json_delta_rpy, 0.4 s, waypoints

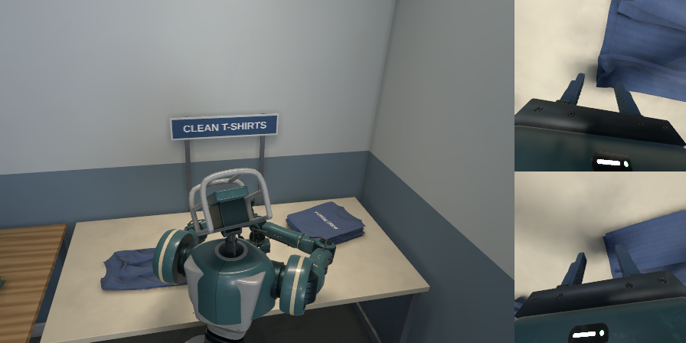R 434 28 868, 0 0 -100, -42 91 0, 53. L 607 132 869, 5 1 -100, -42 91 -1, 56. Base. Camera -897 -332 2045, 85 24 -46, 29 -96 3

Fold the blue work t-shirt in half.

{"right": {"position": {"x": 1.7, "y": 26.3, "z": -5.1}, "rotation": {"roll": -0.1, "pitch": -0.2, "yaw": 2.0}}, "left": {"position": {"x": 1.7, "y": 6.9, "z": -4.9}, "rotation": {"roll": 0.0, "pitch": 0.0, "yaw": 2.4}}, "base": {"forward": 0.0, "left": 0.4, "turn_left": 0.0}}
